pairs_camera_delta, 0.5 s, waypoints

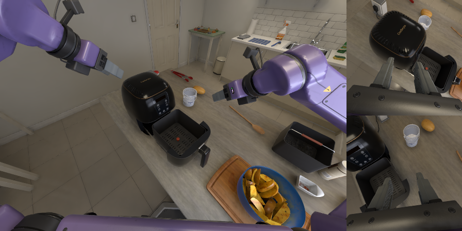R 185 -74 432, -22 6 97, 94 -25 23, 50. L -198 -144 378, 26 8 96, 91 31 -28, 44. Base. Head 2 48. Camera 641, 0 -67 -74

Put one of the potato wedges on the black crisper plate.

R: position x=+0 y=+0 z=+0 | L: position x=+0 y=+0 z=+0 | base forward=-21 left=+1 turn_left=-3.8
